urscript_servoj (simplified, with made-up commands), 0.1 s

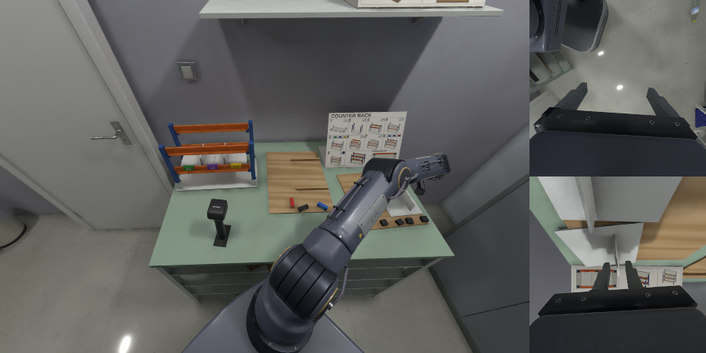R joints 90 61 -32 32 72 68 -90, 80 -885 61, 51 -30 -81, 51 86 0, 27. L joints 43 -29 -22 123 -21 67 -39, 89 440 253, 0 0 -100, -34 94 0, 110. Torso joints 414. Base. Head -45 48. Camera 25 -57 743, 47 -47 -75, -71 -71 0
right: servoj([1.5781, 1.0572, -0.5664, 0.5620, 1.2596, 1.1933, -1.5793])
right: rq_move(192)
left: servoj([0.7458, -0.5112, -0.3852, 2.1512, -0.3611, 1.1677, -0.6785])
left: rq_move(0)
set_torso([0.414])
set_base([0.000, 0.000, 0.0000])
set_head([-0.7865, 0.8423])

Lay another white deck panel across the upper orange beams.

right: servoj([1.5807, 1.1108, -0.5625, 0.4871, 1.2565, 1.1795, -1.5414])
right: rq_move(255)
set_base([0.000, 0.000, -0.0002])
set_head([-0.7844, 0.8423])
